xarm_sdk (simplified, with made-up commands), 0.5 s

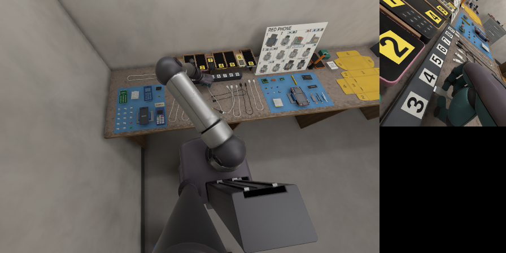R 613 -65 15, 3 -13 -99, 1 -99 13, 4, tips 18 34 106, 18 59 108, 7 45 63, -10 43 56, -22 42 51. Base. Camera -1 148 794, 36 -5 -93, -13 -99 0
arm.set_servo_cartesian([613.1, -65.0, 15.2, 172.7, -1.9, 0.8])
arm.set_gripper_position(31)
arm.move_thumb(17.9, 33.7, 105.9)
arm.move_index(18.2, 59.2, 107.9)
arm.move_middle(6.5, 45.2, 62.9)
arm.move_ring(-10.1, 43.2, 55.7)
arm.move_little(-21.8, 41.6, 51.0)
base.move(0.0, 0.0, 0.0)

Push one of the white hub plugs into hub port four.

arm.set_servo_cartesian([624.0, -64.6, 15.3, 171.0, -2.1, 0.8])
arm.set_gripper_position(0)
arm.move_thumb(18.9, 43.4, 102.1)
arm.move_index(21.2, 46.3, 98.8)
arm.move_middle(6.6, 44.4, 62.6)
arm.move_ring(-10.2, 43.5, 55.4)
arm.move_little(-21.1, 40.7, 51.8)
base.move(0.1, -0.1, 0.0)
